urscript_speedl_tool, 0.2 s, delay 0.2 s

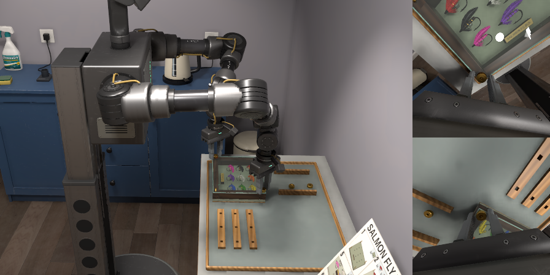R 217 967 1383, 0 100 0, -75 0 -66, 30. L 50 966 1614, 0 100 0, -78 0 -62, 29. Base. Camera 1850, 1 48 88, 100 -1 0

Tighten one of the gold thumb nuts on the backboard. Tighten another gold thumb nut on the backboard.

speedl(in_tool([-0.002, -0.005, -0.003, 0.00, 0.00, -0.02]), a=5) # right
rq_move(255) # right
speedl(in_tool([0.000, 0.000, 0.000, 0.01, -0.01, -0.02]), a=5) # left
rq_move(254) # left
set_base([0.000, 0.000, 0.00])
